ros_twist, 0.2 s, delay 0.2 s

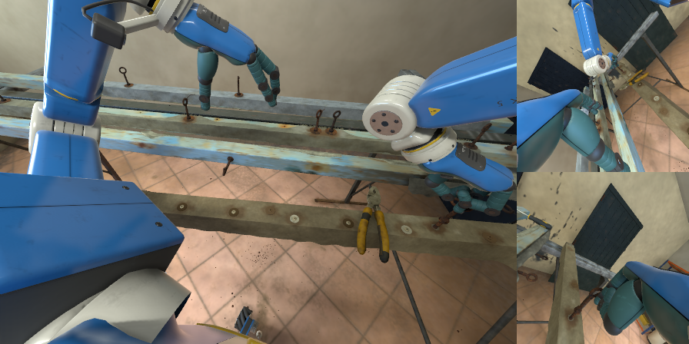R 462 -170 1214, 4 -34 -94, -16 -93 33, 0, tips 21 44 80, 17 48 124, 6 44 74. L 398 233 1341, 19 1 -98, -50 86 -9, 96, tips 15 13 123, 21 -106 124, 4 -107 125. Camera 124 45 1509, 61 33 -72, 48 -88 0

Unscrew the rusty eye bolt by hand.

right_twist: {linear: {x: 0.000, y: -0.006, z: -0.001}, angular: {x: 0.00, y: 0.00, z: 0.00}}
right_gripper: {position: 0.000}
right_thumb: {thumb_x: 0.000, thumb_y: 0.000, thumb_z: 0.000}
right_index: {index_x: 0.000, index_y: 0.000, index_z: 0.000}
right_middle: {middle_x: 0.000, middle_y: 0.000, middle_z: 0.000}
left_twist: {linear: {x: 0.001, y: -0.006, z: 0.000}, angular: {x: 0.00, y: 0.00, z: 0.00}}
left_gripper: {position: 0.096}
left_thumb: {thumb_x: 0.000, thumb_y: 0.000, thumb_z: 0.000}
left_index: {index_x: 0.000, index_y: 0.000, index_z: 0.000}
left_middle: {middle_x: 0.000, middle_y: 0.000, middle_z: 0.000}
